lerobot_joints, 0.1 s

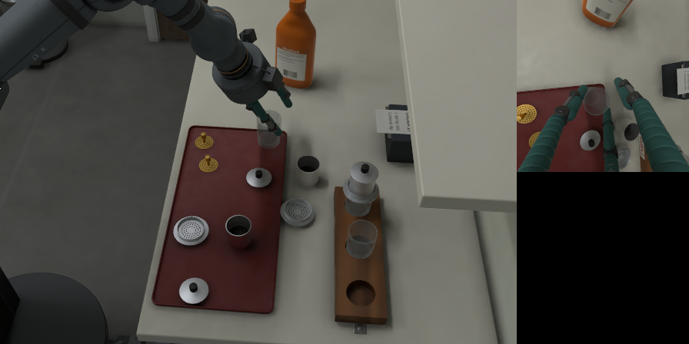R joints 29 -65 57 89 13 9 69, 638 256 76, 34 29 -90, 69 57 45, 60. Torso joints 816. Camera 673 -662 979, -5 64 -76, 100 7 0
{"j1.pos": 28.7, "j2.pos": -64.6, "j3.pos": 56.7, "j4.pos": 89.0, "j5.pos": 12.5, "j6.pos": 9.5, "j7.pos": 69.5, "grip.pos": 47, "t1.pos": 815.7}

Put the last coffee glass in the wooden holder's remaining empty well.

{"j1.pos": 28.8, "j2.pos": -64.6, "j3.pos": 56.7, "j4.pos": 88.9, "j5.pos": 12.5, "j6.pos": 9.6, "j7.pos": 69.4, "grip.pos": 16, "t1.pos": 815.7}
